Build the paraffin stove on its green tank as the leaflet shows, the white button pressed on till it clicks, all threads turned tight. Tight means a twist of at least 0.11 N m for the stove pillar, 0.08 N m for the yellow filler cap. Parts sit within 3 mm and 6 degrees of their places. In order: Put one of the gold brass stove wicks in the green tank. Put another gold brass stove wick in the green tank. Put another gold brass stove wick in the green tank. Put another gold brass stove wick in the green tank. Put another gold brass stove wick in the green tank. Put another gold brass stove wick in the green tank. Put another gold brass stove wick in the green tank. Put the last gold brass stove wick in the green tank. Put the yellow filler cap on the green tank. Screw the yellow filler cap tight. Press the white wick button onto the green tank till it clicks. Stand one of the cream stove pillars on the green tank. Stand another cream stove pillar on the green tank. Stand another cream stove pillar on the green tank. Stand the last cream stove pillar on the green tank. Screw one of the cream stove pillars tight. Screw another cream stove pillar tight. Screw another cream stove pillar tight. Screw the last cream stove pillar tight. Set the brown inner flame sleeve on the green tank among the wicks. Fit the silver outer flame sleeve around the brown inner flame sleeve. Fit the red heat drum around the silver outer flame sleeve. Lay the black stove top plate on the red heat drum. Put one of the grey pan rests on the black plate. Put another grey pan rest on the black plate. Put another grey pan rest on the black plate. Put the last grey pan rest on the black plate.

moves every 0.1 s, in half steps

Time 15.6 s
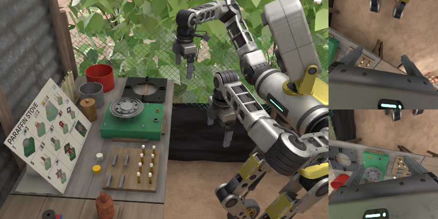C537 R518655522500600500532500405110e566611574 L544676446500600500532500405110e571632381

hold
R500494500 L500494500
R500480500e500482500 L500480500e500482500
R500464500e500464500 L500464500e500464500
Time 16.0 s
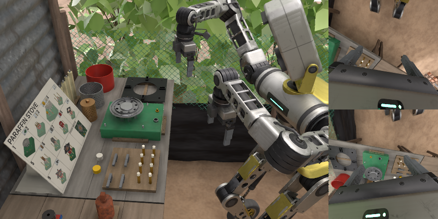C537 R517653522500600500532500405110e566609574 L544674446500600500532500405110e571631381

R500452500e501454498 L500452500e500454500
R500452500e501456498 L500452500e502456501
R500456500e500458500 L500456500e500458500
R500462500e499460502 L500462500e500460500
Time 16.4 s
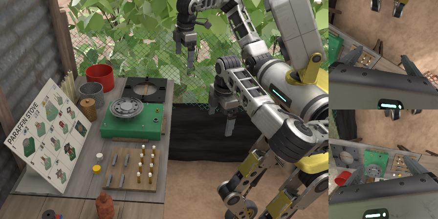C537 R517642522500600500532500405110e567599574 L544662446500600500532500405110e571621381

R500472500e498462503 L500472500e498464499
R500488500 L500486500
R500498500
hold
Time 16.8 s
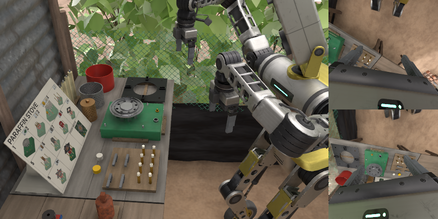C537 R518640522500600500532500405110e566595574 L544660446500600500532500405110e571616381

hold
hold
L500500500
B500500495
B500500487
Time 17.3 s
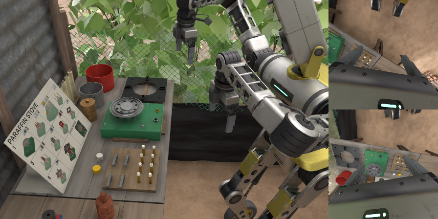C537 R518639522500600500531500405110e567595575 L544660447500600500532500405110e571616381

B500500478
B500500469
L499500502 B500500461
R501500503 B500500453
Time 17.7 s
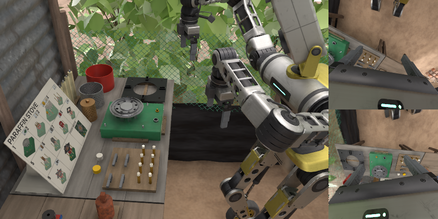C537 R522639532500600500523500403110e576595579 L541660454500600500523500403110e563616386

B500500445
B500500438
B500500433
B500500429
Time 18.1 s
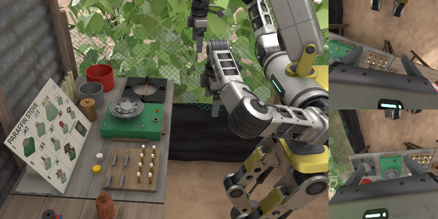C537 R534639550500600500505500400110e596595586 L539660470500600500505500400110e547616399

B500500425
B500500421
R502500501 B500500419
L502500501 B500500418
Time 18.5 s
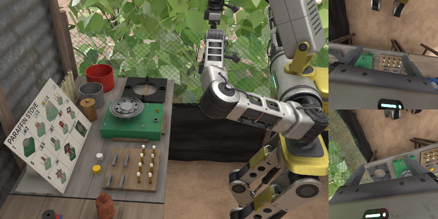C537 R551639566500600500484500401110e623595590 L539660487500600500485500401110e532616419

B500500419
B500500420
B500500422
B500500425
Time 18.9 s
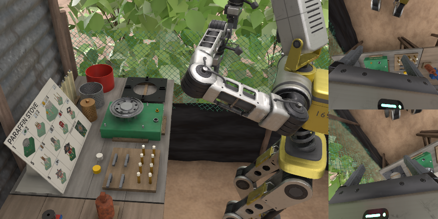C537 R579639583500600500458500409110e650595587 L546660510500600500458500409110e521616443

B500500430
B500500435
B500500441
R498500499 B500500448
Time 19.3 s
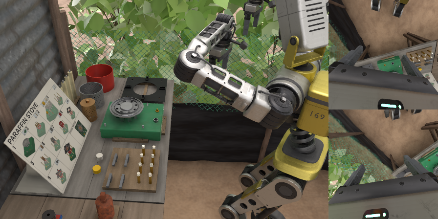C537 R601639590500600500441500419110e672595580 L555660525500600500441500419110e516616465

B500500455
L498500499 B500500463
B500500472
B500500481
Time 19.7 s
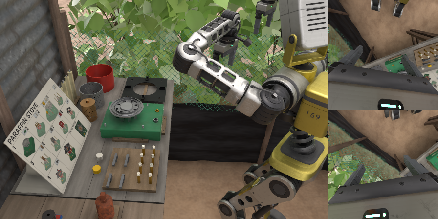C537 R615639591500600500432500427110e684595573 L561660532500600500432500427110e516616477

R497498501 B500500490
L498500499 B502500497
R498500499 B510500500
B521500500
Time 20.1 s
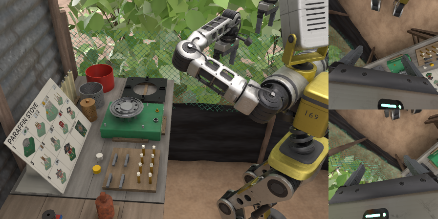C537 R616639592500600500431500428110e684595573 L561660534500600500431500428110e515616480

B532500499
B542500499
B551500499
B557500499
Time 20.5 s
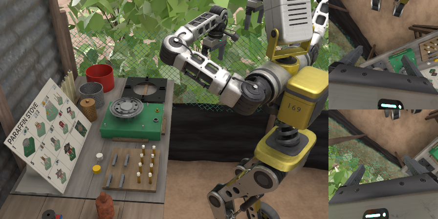C537 R603639604500600500430500428110e672595585 L548659546500600500431500428110e502616492

B562500499
B565500499
B567500499
B566500499
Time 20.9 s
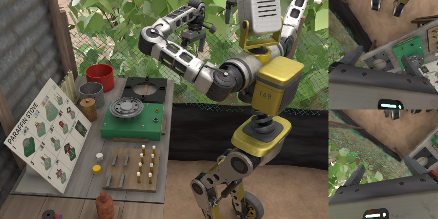C537 R583639624500600500430500428110e652595604 L528660566500600500430500428110e482616512

B564500499
B560500499
B554500499
B546500499
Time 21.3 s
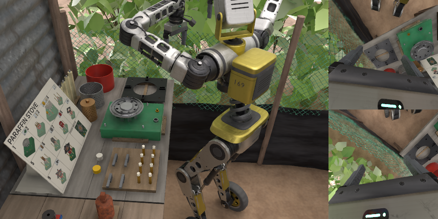C537 R565639643500600500430500429110e633595623 L509660585500600500430500428110e463616531

B537500499
B527500499
B516500500
B506500501
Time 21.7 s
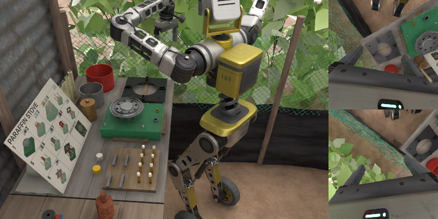C537 R556639652500600500430500429110e625595631 L500660594500600500430500429110e454616540

B501500506
B501500515
B502500527
L497500501 B503500537
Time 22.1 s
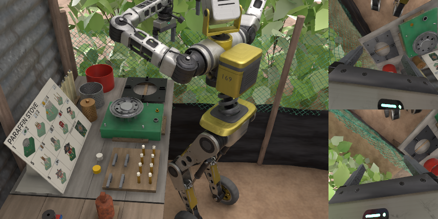C537 R551639651500600500433500426110e620595634 L498660591500600500433500426110e454616535

R497500501 B504500546
B506500554
L498500499 B506500562
R498500499 B506500568
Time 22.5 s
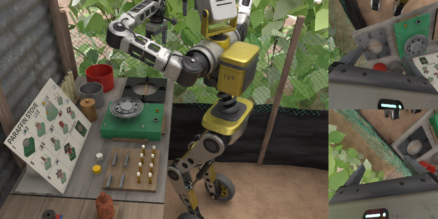C537 R530639650500600500446500416110e602595644 L488660582500600500446500416110e454616519

B506500573
B507501577
B507501579
R498500499 B507500580
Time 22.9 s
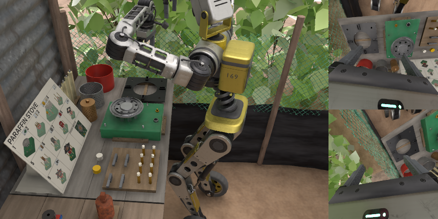C537 R503639641500600500466500406110e573594651 L477660565500600500466500406110e458616496

B507500579
L500500500 B507501577
B506501573
B506500568
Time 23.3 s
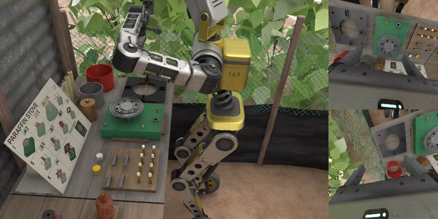C537 R477639626500600500489500401110e544594652 L470660546500600500489500401110e467616475

B505500562
B505500555
B504500547
L502500501 B503500538
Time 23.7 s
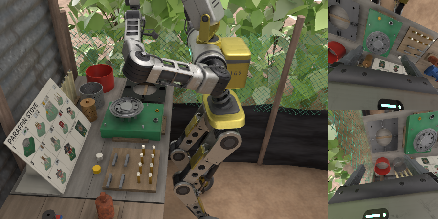C537 R462639611500600500506500400110e522594649 L468660531500600500506500400110e477616461

R501500503 B502500528
B502500517
R502500504 L499500502
hold
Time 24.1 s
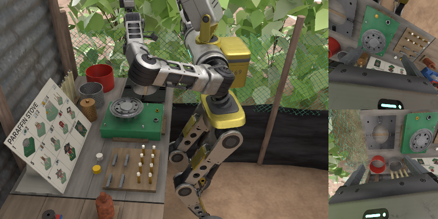C537 R457639606500600500512500401110e516595647 L468660527500600500512500401110e481616457

R502500501
hold
hold
hold
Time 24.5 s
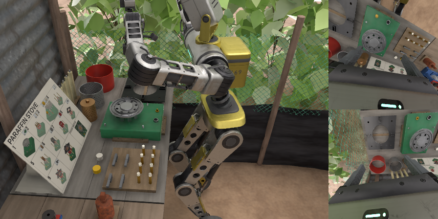C537 R457639606500600500512500401110e516595648 L468660527500600500512500401110e481616457

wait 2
R500500504500502500500
R500498512499504502500
R500498519498506503500
R500498526496510502500e517508510
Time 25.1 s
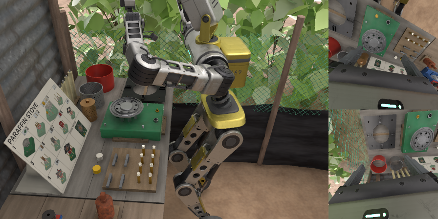C537 R457639609499600499509499400110e517596649 L468660527500600500512500401110e481616457

R502500532496512502500e523508512
R502500539495514504500e525514517
R505502545495516504500e527520521
R506504548493516503500e529524522
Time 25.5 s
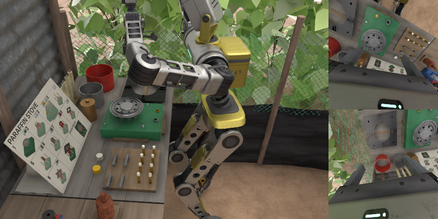C537 R458639617496600496499496400110e523599653 L468660527500600500512500401110e481616457

R506508551492518502500e529530525
R508512552491518504500e529534525
R508518552489518503500e528540527
R507524549487518502500e524546526
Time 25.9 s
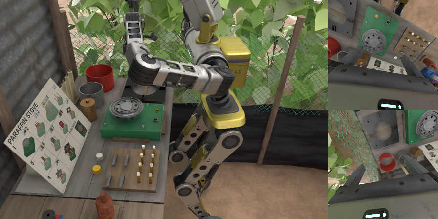C537 R460641627493599490487489401110e529607658 L468660527500600500512500401110e481616457

R505530545488518500500e520550524
R505536538487516499500e514554523
R502540532485512498500e508556521
R500544523485510498500e503556518
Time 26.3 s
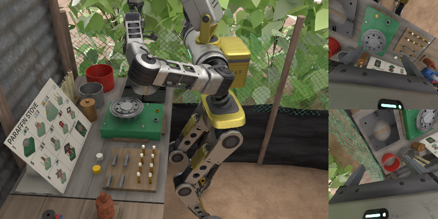C537 R461648636491598480475479406110e532619663 L468660527500600500512500401110e481616457

R495546516488508497500e495558516
R490548505489504495500e483558513
R485548493489500495500e478556510
R481546486491498495500e472552507
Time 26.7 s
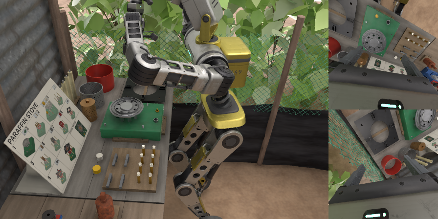C537 R459659638493595470470469410110e530631666 L468660527500600500512500401110e481616457

R476542478494496494500e461546502
R473536472496494495500e456538499
R473532467498492496500e454532495
R473526464502490497500e451526491
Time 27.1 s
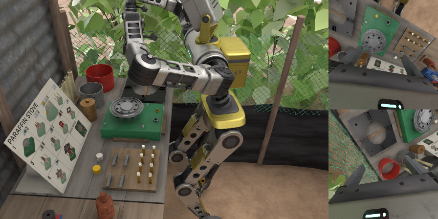C537 R453667632497594466473467410110e521640666 L468660527500600500512500401110e481617457

R472520462505488496500e448516489 Le500496500
R471514463507488497500e450504486 Le502498501
R469506462510488499500e447500484
R469502462514488499500e448490482 Le502498501
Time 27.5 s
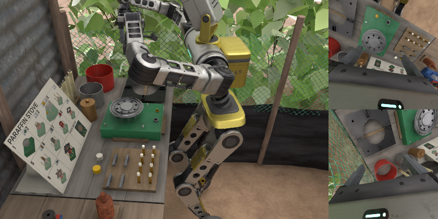C537 R447671625502596471480472406110e510642663 L468660527500600500512500401110e481616457

R472500469515490502500e455486482
R477494476515490502500e462482481
R479492480515492502500e467476482
R479490485515494502500e470478484
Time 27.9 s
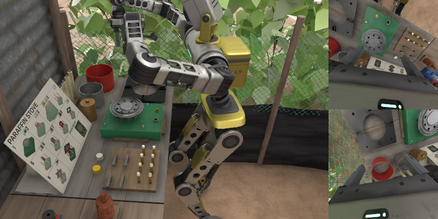C537 R442670619503598481487481403110e501638660 L468659527500600500512500401110e481616457

R482488487515494502500e476476485
R485490491515494502500e481472486
R487488494514496504500e484478488
R490488496512498503500e487482490
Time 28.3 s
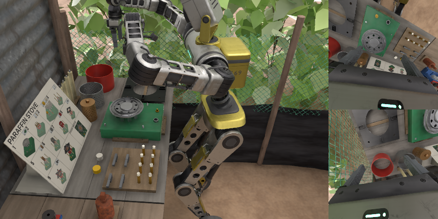C537 R438668617502600492491493401110e496633656 L468660527500600500512500401110e481616457

R492490498510498504500e491482492
R494492499508498502500
R496494500
R498498499502500501500
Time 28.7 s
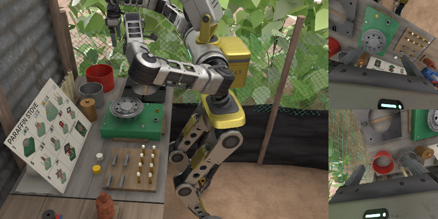C537 R437666616500600499493499400110e494630655 L468660527500600500512500401110e481616457

hold
hold
R500502500 L499502497500500500493
R499518502 L502518485
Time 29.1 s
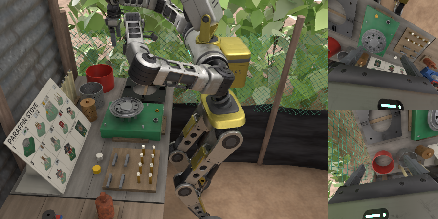C537 R437666616500600500493500400110e494630655 L468660527500600500512500401107e481616457

R499536502 L507538469500500500486
R500552500 L510558452
R500558500 L511570441500500500487
R500550500 L512578435
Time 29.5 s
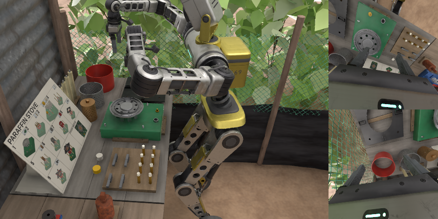C537 R436676616500600500493500400110e495634656 L469671517500600500512500401076e484623447

R500534500 L512580435500500500486
R500518500 L512580435
L512578435500500500487
L512578435
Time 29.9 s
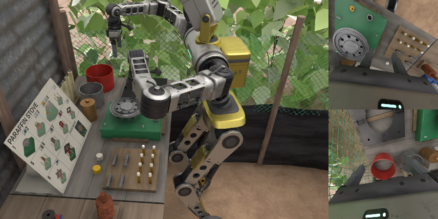C537 R436681616500600500493500400110e496635657 L472689503500600500512500401049e491634433

L512580435500500500487
L513582437
L512582439500500500491
L510576445
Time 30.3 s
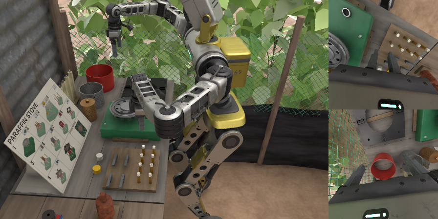C537 R436680617500600500493500400110e496635657 L474706489500600500512500401027e502643423

L509570454e535520477
Re498494499 L505554468e523514486
L501534484499500502500
L501518494
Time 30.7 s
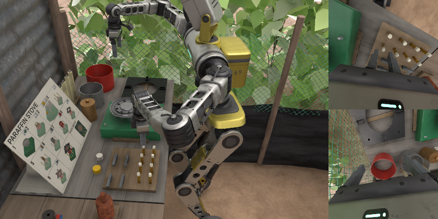C537 R436680616500600500493500400110e496634657 L476718482500600500512500401027e507647419

L501508498500500500497
L500500500500500500497
hold
hold
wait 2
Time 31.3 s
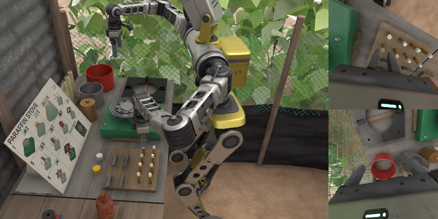C537 R436680616500600500493500400110e496634657 L476719482500600500512500401024e508647419

L499514502
L499528502
L499532502
L499524502
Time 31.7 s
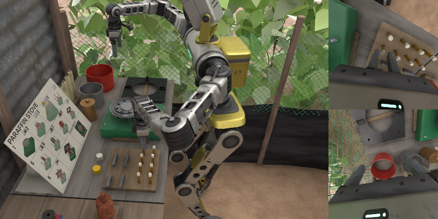C537 R436680616500600500493500400110e496634657 L476724482500600500512500401024e507650420

L500514500
hold
hold
L500498500500498500483
